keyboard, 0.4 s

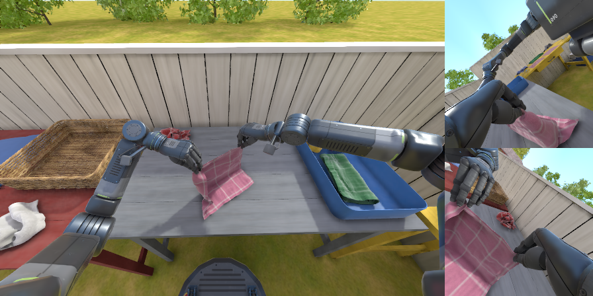R 79 420 426, -24 95 19, -73 -31 61, 0, tips 15 46 125, 23 52 126, 6 51 127, -13 47 122, -28 49 109. L -93 421 307, 50 86 -13, -83 51 22, 0, tips 12 -46 123, 22 -49 125, 6 -53 129, -12 -47 122, -27 -49 110. Base. Head 0 43. Camera 1383, 0 71 70, 100 0 0

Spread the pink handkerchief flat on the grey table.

R> a15 f28 w21 k1 l2 L> a15 f28 w22 j1
